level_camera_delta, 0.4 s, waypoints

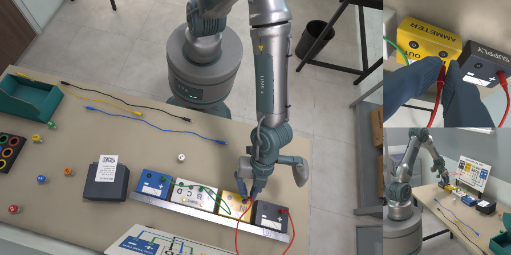R 213 736 111, -1 90 -43, 99 -6 -15, 10. Base. Camera 830, 4 91 42, 100 -4 0

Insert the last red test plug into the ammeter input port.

R499508501501500500496 B500500500
